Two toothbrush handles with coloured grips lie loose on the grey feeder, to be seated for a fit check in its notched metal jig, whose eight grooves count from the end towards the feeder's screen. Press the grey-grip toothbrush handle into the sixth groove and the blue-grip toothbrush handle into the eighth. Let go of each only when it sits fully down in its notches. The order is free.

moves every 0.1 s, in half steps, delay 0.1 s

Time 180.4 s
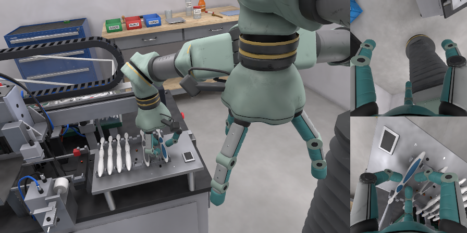C532 R480608385507600502403508479029t500477632i520511633m481511632e534529345 L523562315500600500478500598142t500582647i571459647m429459647e556515254

R520426448e534438476
R514454468e521440499
Re506446523
Re500448536
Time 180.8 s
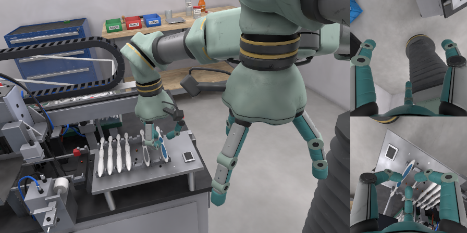C532 R482598377505600502402505478029t500477632i520511633m481511632e538519342 L523562315500600500478500598142t500582647i571459647m429459647e556515254

Re496450544
Re497452546
Re496454548
R507484485499500503500t500492500i507504500m493504500e505456532
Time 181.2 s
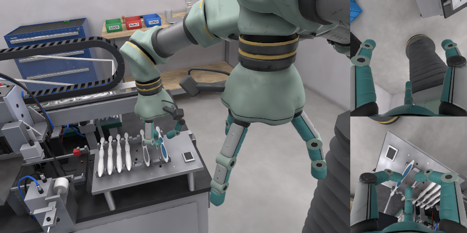C532 R482598378505600501402506479029t500477632i520511633m481511632e538511349 L523562315500600500478500598142t500582647i571459647m429459647e556515254

R515464463498500507500e522456503
R520450447498500507500e536456483
R521444440499500509500e541456479
R519454451e531464487
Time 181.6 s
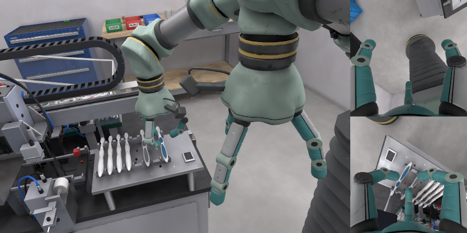C532 R484593372503600501402503479044t500470632i526515633m474515632e543503348 L523562315500600500478500598142t500582647i571459647m429459647e556515254

R513470470
hold
R503494497498500501500
hold
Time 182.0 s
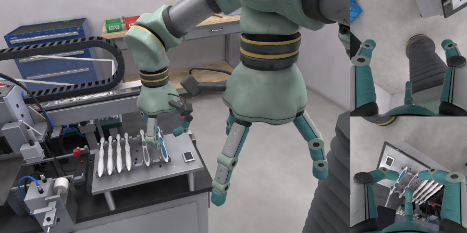C532 R485589367500600501402501479045t500469632i526515633m474515632e546499347 L523562315500600500478500598142t500582647i571459647m429459647e555515254

hold
hold
hold
hold
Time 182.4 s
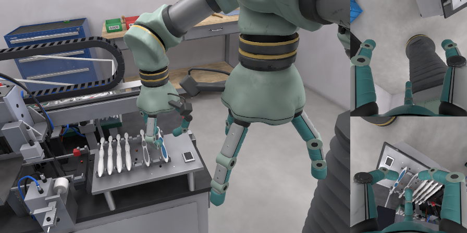C532 R485588367500600500402500479045t500469632i526515633m474515632e546499347 L523562315500600500478500598142t500582647i571459647m429459647e555515254

hold
hold
hold
hold
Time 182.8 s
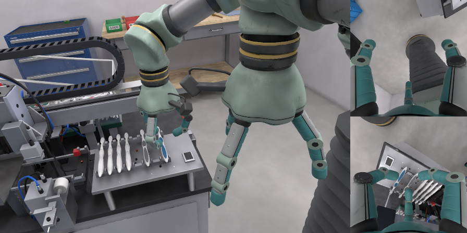C532 R485588367500600500402500479045t500469632i526515633m474515632e546499347 L523562315500600500478500598142t500582647i571459647m429459647e555515254

hold
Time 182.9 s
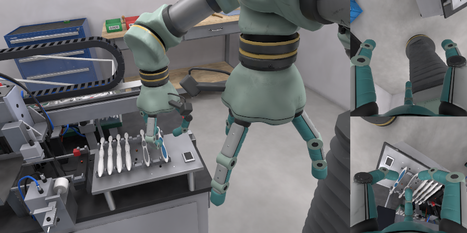C532 R485588367500600500402500479045t500469632i526515633m474515632e546499347 L523562315500600500478500598142t500582647i571459647m429459647e555515254

hold
hold
hold
hold
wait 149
done
